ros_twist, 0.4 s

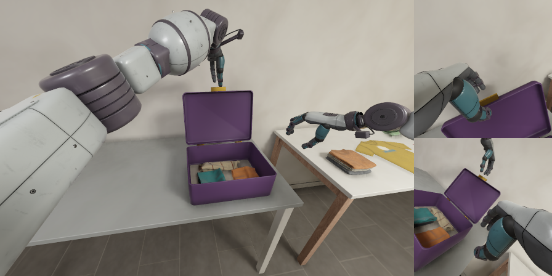R 728 -472 1064, 37 18 -91, 82 41 41, 60, tips 21 18 153, 30 98 155, 6 98 155. L 1009 -179 1259, 14 -18 -97, -99 0 -14, 54, tips 21 -21 153, 30 -95 155, 6 -95 155. Base. Head -8 30. Camera 236 -13 1382, 86 -12 -50, -14 -99 0

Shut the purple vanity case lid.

right_twist: {linear: {x: 0.000, y: 0.000, z: 0.000}, angular: {x: 0.00, y: 0.00, z: 0.00}}
right_gripper: {position: 0.060}
right_thumb: {thumb_x: 0.000, thumb_y: 0.000, thumb_z: 0.000}
right_index: {index_x: 0.000, index_y: 0.000, index_z: 0.000}
right_middle: {middle_x: 0.000, middle_y: 0.000, middle_z: 0.000}
left_twist: {linear: {x: 0.017, y: -0.001, z: -0.020}, angular: {x: 0.01, y: 0.10, z: -0.01}}
left_gripper: {position: 0.045}
left_thumb: {thumb_x: 0.003, thumb_y: -0.008, thumb_z: -0.001}
left_index: {index_x: 0.000, index_y: 0.010, index_z: -0.001}
left_middle: {middle_x: 0.000, middle_y: 0.006, middle_z: -0.001}
cmd_vel: {linear: {x: 0.000, y: 0.000}, angular: {z: 0.000}}
head: {pan: 0.00, tilt: 0.00}
